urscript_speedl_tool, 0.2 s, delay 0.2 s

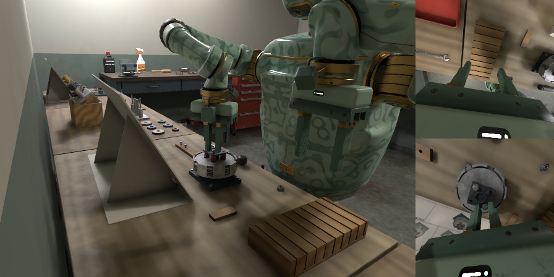R 20 241 663, 1 100 -1, 91 -1 -41, 17. L 190 164 420, -1 100 0, -52 0 86, 60. Base. Camera 342, 1 31 95, 100 -2 0

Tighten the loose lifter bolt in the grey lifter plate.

speedl(in_tool([0.001, 0.002, -0.002, 0.00, -0.01, 0.60]), a=5) # right
rq_move(248) # right
speedl(in_tool([0.000, 0.000, 0.000, 0.00, 0.00, 0.00]), a=5) # left
rq_move(116) # left
set_base([0.000, 0.000, 0.00])
